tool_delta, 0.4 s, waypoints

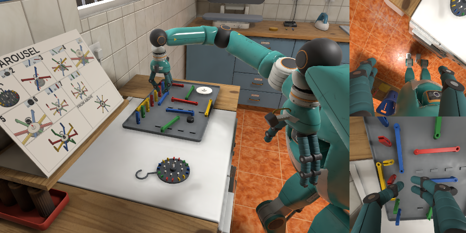R -64 492 1007, 2 100 4, 94 0 -33, 14, tips 0 -17 144, 12 14 145, -12 14 145. L 259 383 429, 0 100 0, -26 0 97, 126, tips 0 75 145, 12 -74 147, -12 -74 147. Base. Camera 589, 0 54 84, 100 1 0

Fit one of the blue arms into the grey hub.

R561470507500501495507t500496501i500504501m500504501 L500500500 B500500500
